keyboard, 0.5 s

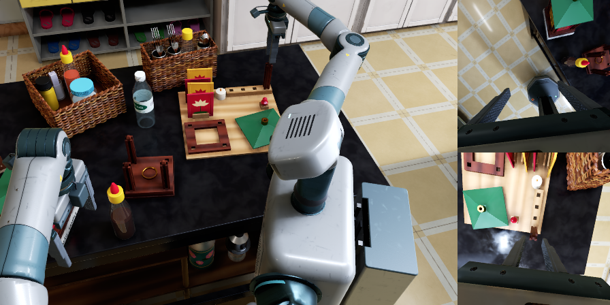R 202 1003 1397, 0 100 0, -16 0 99, 44. L -285 810 487, 0 100 0, 16 0 99, 128. Base. Camera 1188, 3 75 67, 100 -4 0

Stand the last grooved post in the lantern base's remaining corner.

R> a1 f51
